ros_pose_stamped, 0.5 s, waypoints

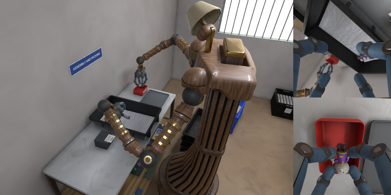R 645 -561 909, -1 2 -100, -60 80 2, 40, tips 0 -29 179, 29 0 178, 1 31 179, -31 -1 179. L 579 193 1096, -9 -64 -76, 19 74 -64, 81, tips 0 51 179, 51 0 179, 0 -50 179, -51 0 179. Base. Camera 107 1251 2067, 21 -79 -58, -97 -25 0
right_pose: {position: {x: 0.6446, y: -0.5608, z: 0.9086}, orientation: {x: 0.316, y: -0.949, z: -0.009, w: 0.002}}
right_gripper: {position: 0.0402}
right_thumb: {thumb_x: 0.0000, thumb_y: -0.0288, thumb_z: 0.1787}
right_index: {index_x: 0.0288, index_y: 0.0002, index_z: 0.1783}
right_middle: {middle_x: 0.0009, middle_y: 0.0309, middle_z: 0.1787}
right_ring: {ring_x: -0.0315, ring_y: -0.0015, ring_z: 0.1788}
left_pose: {position: {x: 0.5787, y: 0.1934, z: 1.0961}, orientation: {x: -0.108, y: -0.932, z: 0.345, w: 0.009}}
left_gripper: {position: 0.0815}
left_thumb: {thumb_x: 0.0000, thumb_y: 0.0506, thumb_z: 0.1792}
left_index: {index_x: 0.0512, index_y: 0.0003, index_z: 0.1788}
left_middle: {middle_x: 0.0001, middle_y: -0.0505, middle_z: 0.1791}
left_ring: {ring_x: -0.0509, ring_y: -0.0001, ring_z: 0.1788}
base: {forward: 0.0000, left: 0.0000, turn_left: 0.000}

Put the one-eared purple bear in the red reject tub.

right_pose: {position: {x: 0.6495, y: -0.5653, z: 0.9049}, orientation: {x: 0.295, y: -0.955, z: -0.001, w: 0.003}}
right_gripper: {position: 0.0248}
right_thumb: {thumb_x: 0.0000, thumb_y: -0.0267, thumb_z: 0.1779}
right_index: {index_x: 0.0257, index_y: -0.0014, index_z: 0.1772}
right_middle: {middle_x: -0.0029, middle_y: 0.0250, middle_z: 0.1765}
right_ring: {ring_x: -0.0246, ring_y: 0.0007, ring_z: 0.1759}
left_pose: {position: {x: 0.5783, y: 0.1931, z: 1.0963}, orientation: {x: -0.108, y: -0.932, z: 0.346, w: 0.009}}
left_gripper: {position: 0.0820}
left_thumb: {thumb_x: 0.0000, thumb_y: 0.0511, thumb_z: 0.1795}
left_index: {index_x: 0.0516, index_y: 0.0003, index_z: 0.1789}
left_middle: {middle_x: 0.0001, middle_y: -0.0508, middle_z: 0.1792}
left_ring: {ring_x: -0.0517, ring_y: 0.0002, ring_z: 0.1784}
base: {forward: -0.0001, left: 0.0000, turn_left: 0.000}
